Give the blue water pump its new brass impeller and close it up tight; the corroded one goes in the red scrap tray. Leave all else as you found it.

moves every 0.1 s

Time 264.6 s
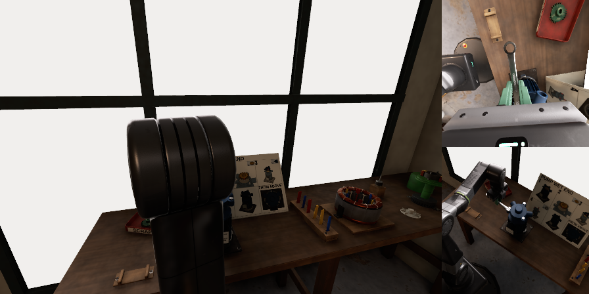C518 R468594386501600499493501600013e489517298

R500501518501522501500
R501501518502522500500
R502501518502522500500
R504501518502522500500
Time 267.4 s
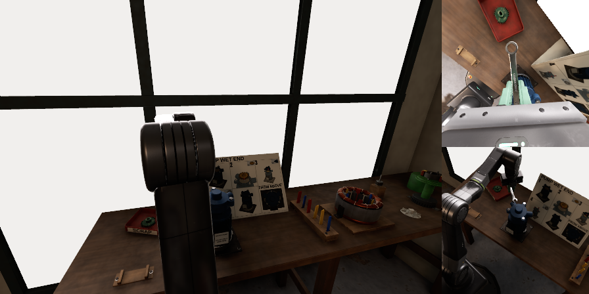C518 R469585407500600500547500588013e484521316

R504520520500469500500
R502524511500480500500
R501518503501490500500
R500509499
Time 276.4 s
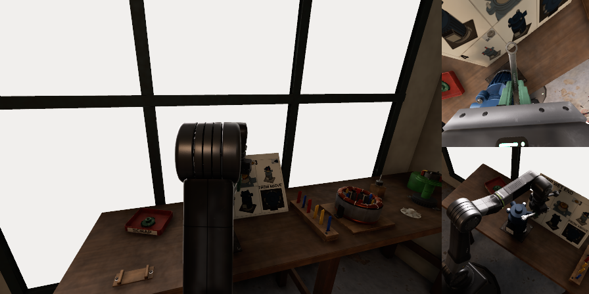C518 R516594411500600500595500467013e496522321

R505499496500508500500
R510499494500516500500
R511499493500519500500
R511499492500519500500
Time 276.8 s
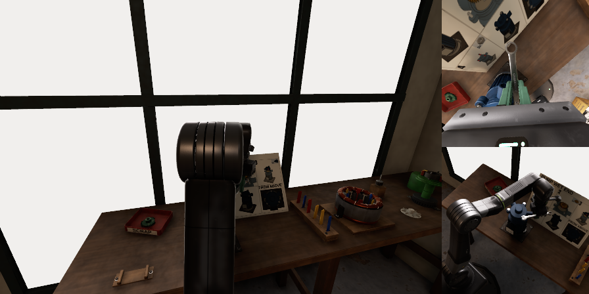C518 R519594409500600500585501448013e497522320

R511499491500519500500
R510499490499519499500
R510499489499519499500
R509499488499520500500
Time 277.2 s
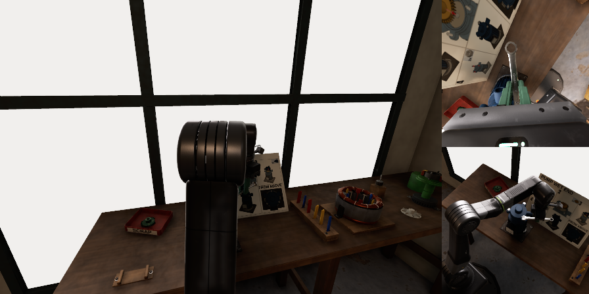C518 R523594406500600501567501426013e498521318

R509499488499520500500
R508499487499520500500
R507499486499520500500
R506499486499520500500
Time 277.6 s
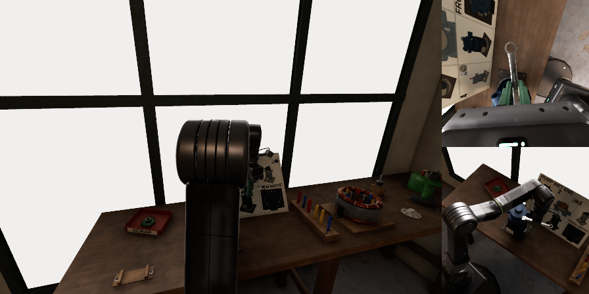C518 R527594402500600501544501410013e499520314

R505499485499520500500
R505499485499520500500
R504499484499520500500
R503499483499521500500
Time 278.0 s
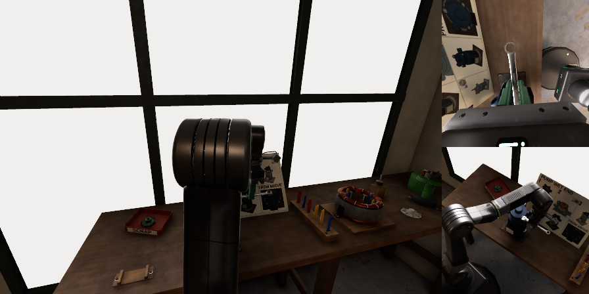C518 R528594397500600501518501402013e499519310

R502499483499521500500
R501499483499521500500
R499499483499521500500
R498499483499521500500
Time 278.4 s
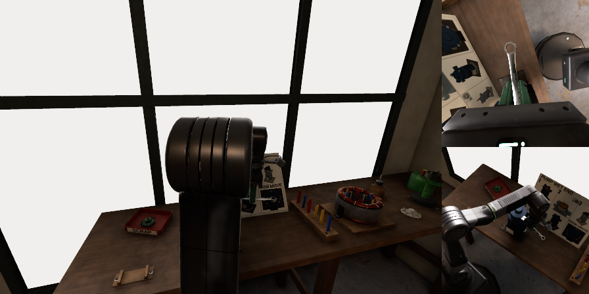C518 R529594392500600501490501401013e498518305

R497499483499521500500
R496499483498521500500
R495499483498521501500
R494499483499521501500
